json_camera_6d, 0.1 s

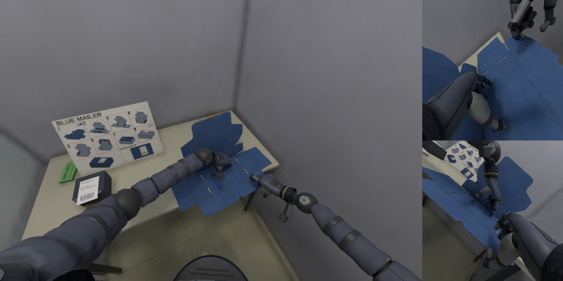R 213 220 725, -30 36 88, -60 -79 13, 31, tips 16 15 107, 16 79 108, 6 44 74, -10 40 66, -22 39 60. L 59 156 801, -3 64 77, -83 42 -37, 66, tips 13 10 123, 16 -98 125, 6 -44 75, -10 -40 66, -21 -39 60. Base. Camera 704, 0 -69 -73
{"right": {"position": [0.213, 0.220, 0.725], "rotation": [-0.745, 0.491, -0.451, -0.597, -0.792, 0.126], "gripper": 0.031, "thumb": [0.016, 0.015, 0.107], "index": [0.016, 0.079, 0.108], "middle": [0.006, 0.044, 0.074], "ring": [-0.010, 0.040, 0.066], "little": [-0.022, 0.039, 0.060]}, "left": {"position": [0.059, 0.156, 0.801], "rotation": [0.563, 0.647, -0.514, -0.826, 0.421, -0.374], "gripper": 0.066, "thumb": [0.013, 0.010, 0.123], "index": [0.016, -0.098, 0.125], "middle": [0.006, -0.044, 0.075], "ring": [-0.010, -0.040, 0.066], "little": [-0.021, -0.039, 0.060]}, "base": [0.000, 0.000, 0.000]}

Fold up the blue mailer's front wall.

{"right": {"position": [0.217, 0.219, 0.731], "rotation": [-0.734, 0.495, -0.465, -0.605, -0.788, 0.115], "gripper": 0.031, "thumb": [0.016, 0.015, 0.107], "index": [0.016, 0.078, 0.108], "middle": [0.006, 0.044, 0.074], "ring": [-0.010, 0.040, 0.066], "little": [-0.021, 0.039, 0.060]}, "left": {"position": [0.057, 0.162, 0.807], "rotation": [0.568, 0.645, -0.511, -0.822, 0.415, -0.391], "gripper": 0.062, "thumb": [0.017, 0.007, 0.124], "index": [0.015, -0.095, 0.126], "middle": [0.006, -0.044, 0.075], "ring": [-0.010, -0.040, 0.066], "little": [-0.021, -0.039, 0.060]}, "base": [0.000, 0.000, 0.000]}
